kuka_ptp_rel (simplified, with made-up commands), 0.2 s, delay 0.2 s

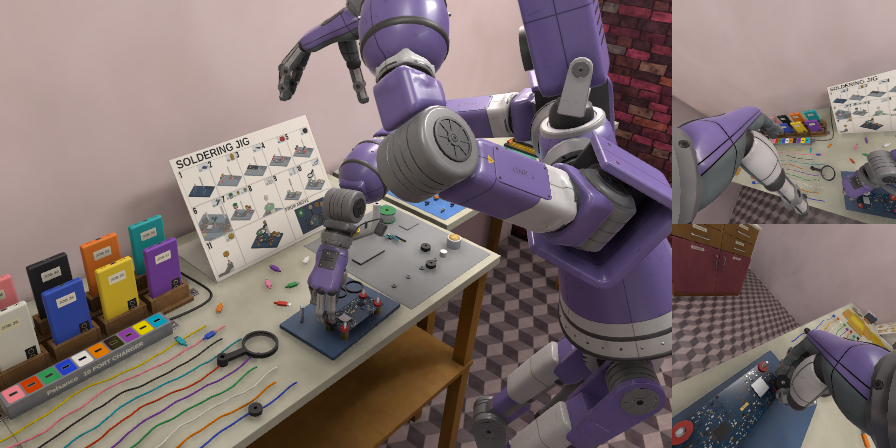R joints 96 25 -101 91 85 -37 -17, 456 51 53, 0 0 -100, 17 99 0, 16, tips 10 31 123, 24 61 125, 6 63 125, -10 42 56. L joints 138 34 -63 98 -97 111 -120, 464 111 541, 0 0 -100, -100 0 0, 96, tips 15 12 123, 21 -106 124, 4 -106 125, -13 -107 122. Torso joints 465. Base. Camera 282 1041 877, 14 -84 -52, -98 -19 3

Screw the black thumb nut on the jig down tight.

R: PTP_REL {A1 -3.65, A2 0.31, A3 3.52, A4 3.71, A5 -14.39, A6 -7.25, A7 18.97}
R: GRIP(0.6)
R: SET_thumb({thumb_x 1.9, thumb_y 0.2, thumb_z -0.1})
